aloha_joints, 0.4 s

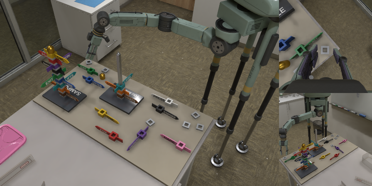R joints 72 85 -79 58 82 -71 -5, 815 -474 832, 43 -7 -90, -17 -99 0, 48. Torso joints 621. Base. Camera 1079 808 1802, -30 -63 -72, -91 42 0
[1.251, 1.489, -1.379, 1.010, 1.439, -1.237, -0.096, 0.40, 0.621, 0.000, 0.000, 0.000]

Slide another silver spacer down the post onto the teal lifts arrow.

[1.255, 1.432, -1.395, 1.022, 1.395, -1.194, -0.082, 0.40, 0.621, 0.000, 0.000, 0.000]
